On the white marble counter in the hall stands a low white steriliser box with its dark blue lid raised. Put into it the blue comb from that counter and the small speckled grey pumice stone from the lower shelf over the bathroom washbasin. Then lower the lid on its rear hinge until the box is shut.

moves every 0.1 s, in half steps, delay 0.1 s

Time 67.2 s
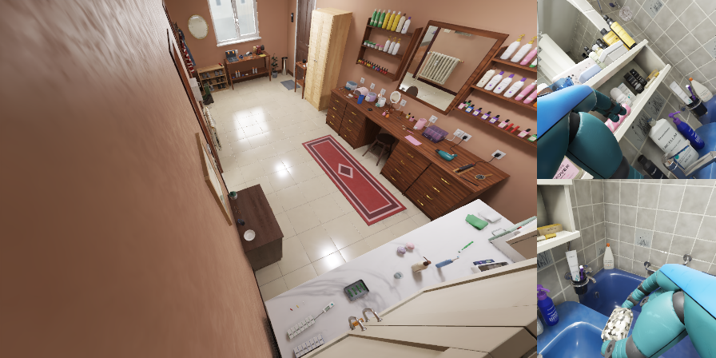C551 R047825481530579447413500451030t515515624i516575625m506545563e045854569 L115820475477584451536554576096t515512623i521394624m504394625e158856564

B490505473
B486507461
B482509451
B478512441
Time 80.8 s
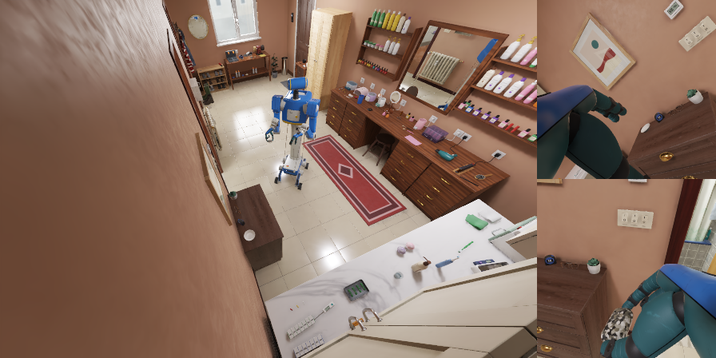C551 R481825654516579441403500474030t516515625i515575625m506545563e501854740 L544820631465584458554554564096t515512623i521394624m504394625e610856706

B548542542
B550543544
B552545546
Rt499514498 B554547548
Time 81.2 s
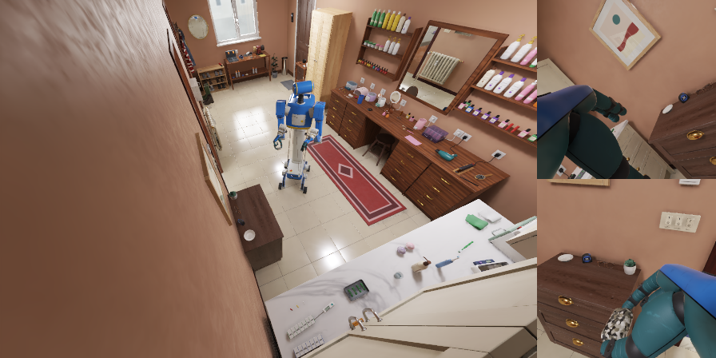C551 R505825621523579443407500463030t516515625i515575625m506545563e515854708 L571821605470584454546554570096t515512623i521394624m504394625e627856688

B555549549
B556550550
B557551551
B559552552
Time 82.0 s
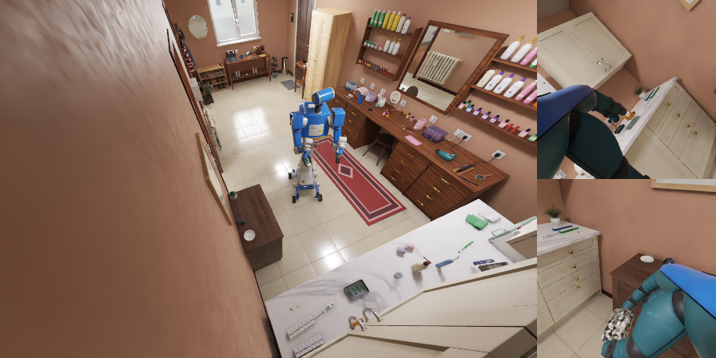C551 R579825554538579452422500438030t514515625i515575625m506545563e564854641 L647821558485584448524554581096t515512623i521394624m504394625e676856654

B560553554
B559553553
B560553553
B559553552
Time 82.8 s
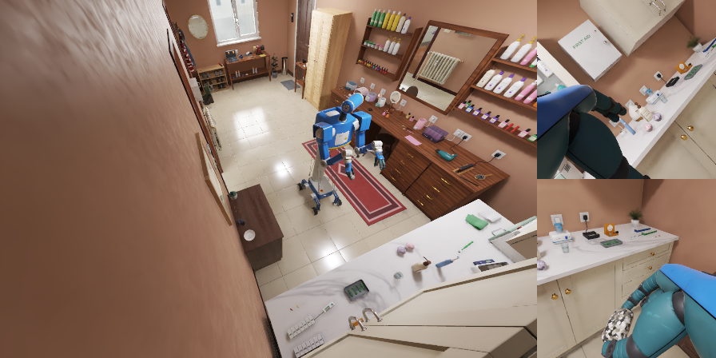C551 R673825511551579466444500417030t514515625i515575625m506545563e632854589 L737820535501584446498554584096t515512623i521394624m504394625e736856635

B555548548
B552546547
B550544545
B550543544
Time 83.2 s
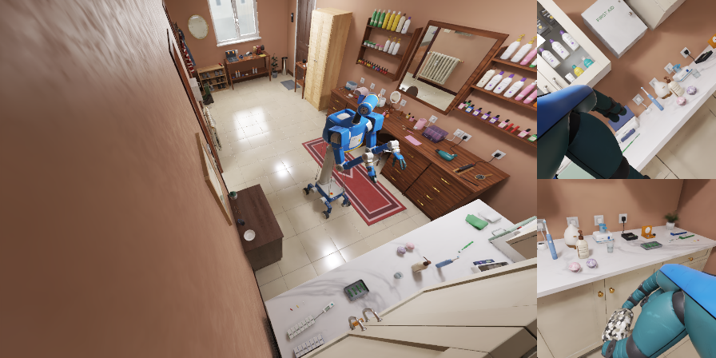C551 R720825501555579473456500410030t514515625i515575625m506545563e668854573 L779821533508584446487554583096t515512623i521394624m504394625e765856633

B547541541
B544541539
B543538538
B541535536
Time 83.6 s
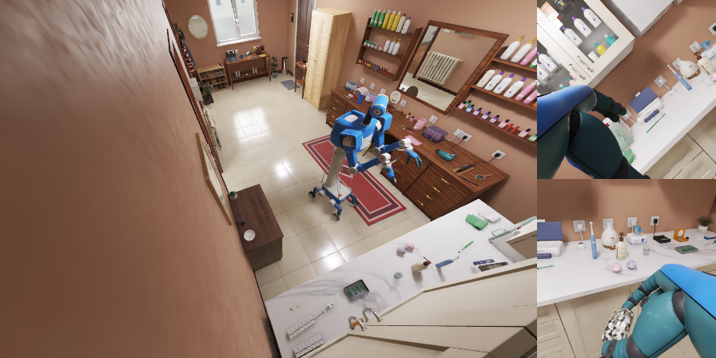C551 R762824498559579480468500405030t514515625i515575625m506545563e710853561 L817819538516584448476555580096t515512623i521394624m504394625e796856635

Rt502514498 B539533533
B536531531
B533527529
B530524526
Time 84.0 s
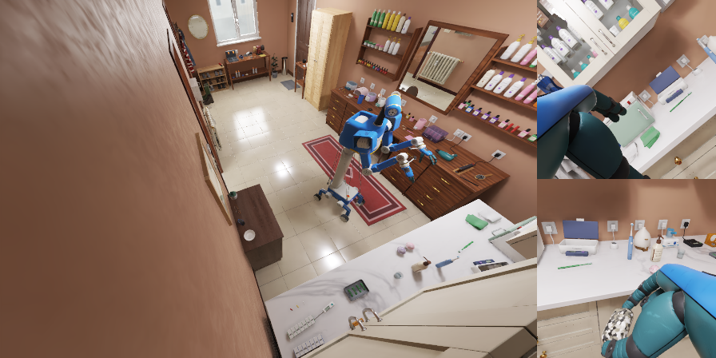C551 R796825500559579485476500403030t515515625i515575625m506545563e731853558 L847820544520584449469554578096t515512623i521394624m504394625e811856638

B527522523
B525522521
B522519518
B519517516
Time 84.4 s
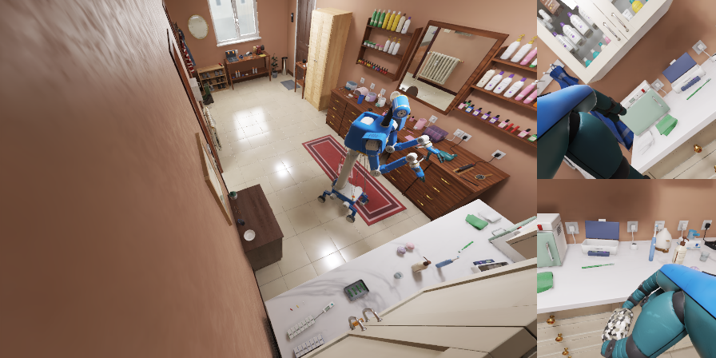C551 R816825499561579490483501401030t515515625i515575625m506545563e750853556 L864820548524584451464554576096t515512623i521394624m504394625e824856642

B515513513
B511509511
B508506508
B505503505
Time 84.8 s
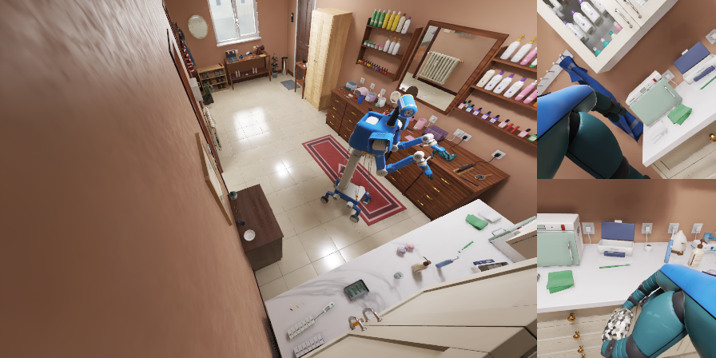C551 R833824505560579492487500401030t515515625i515575625m506545563e762853556 L879820555525584452460555574096t515512623i521394624m504394625e833856646

hold
hold
hold
hold
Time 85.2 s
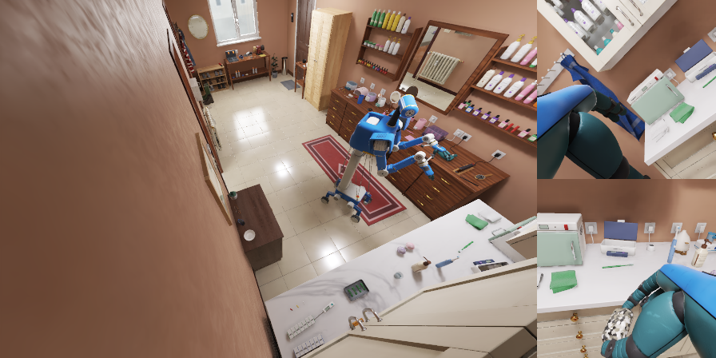C551 R834825504561579493488500401030t515515625i515575625m506545563e764853556 L880820554526584452460554574096t515512623i521394624m504394625e834856646

hold
hold
hold
hold
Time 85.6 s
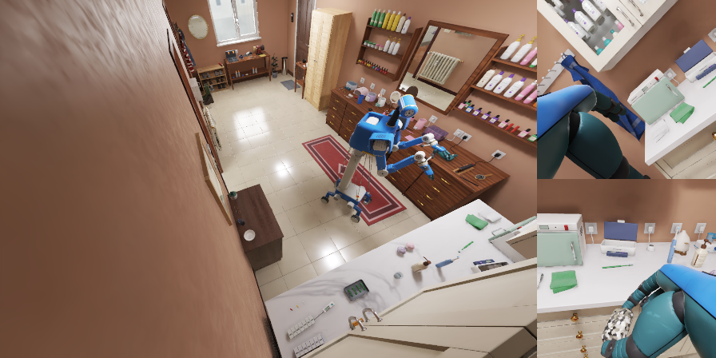C551 R834824504561579493488500401030t515515625i515575625m506545563e764853556 L880820555526584452460555574096t515512623i521394624m504394625e834856646

hold
R498500505 L500500504
B505499500
B513498499
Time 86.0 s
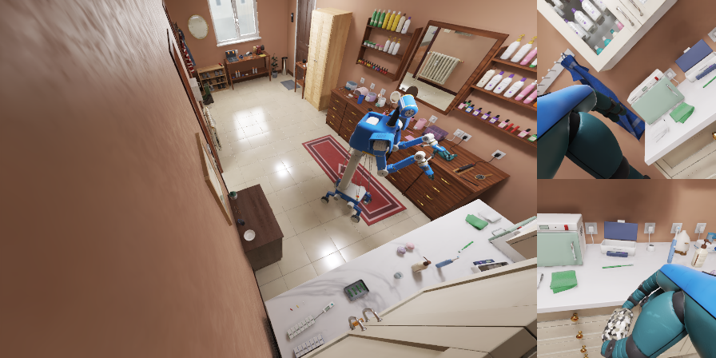C551 R834824504561579493488500401030t515515625i515575625m506545563e764853556 L880820555526584452460554574096t515512623i521394624m504394625e834856646

B522497498
B530497497
B538496497
B546494496
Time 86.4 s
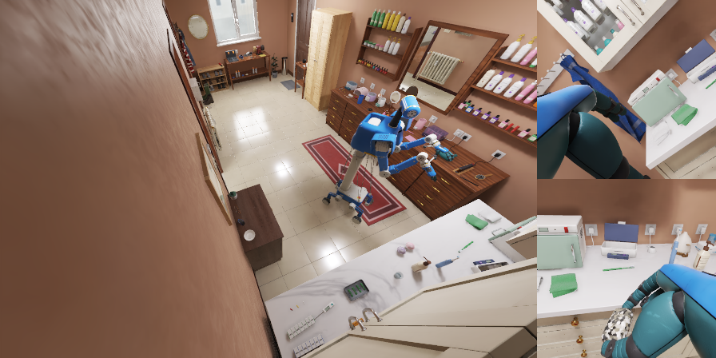C551 R838824499561579492488500401030t515515625i515575625m506545563e769853550 L884819549526584452461555574096t515512623i521394624m504394625e840856639

L504504503 B552493496
B558493495
B563492494
Rt500514498 B567491494
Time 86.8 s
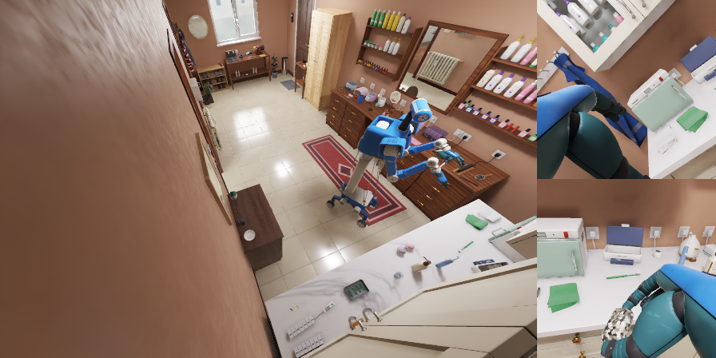C551 R851824481561579492486500401030t515515625i515575625m506545563e782853534 L897819531525584451461555574096t515512623i521394624m504394625e854856623

B572491494
B573491494
B574491494
B573490494
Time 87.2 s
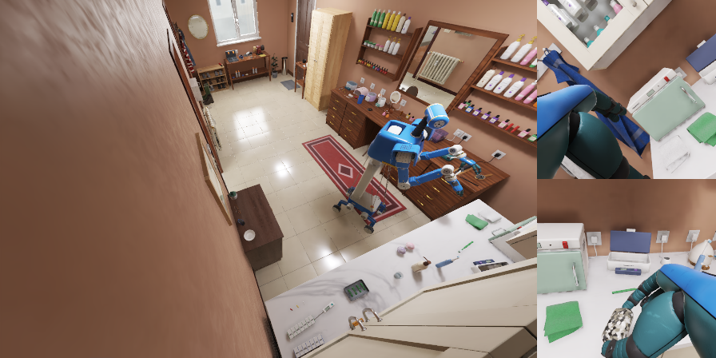C551 R868824457560579491485500401030t515515625i515575625m506545563e799853511 L915819506524584451463555575096t515512623i521394624m504394625e873856599

B573491494
B570491494
R500500504 B567492494
B562492495
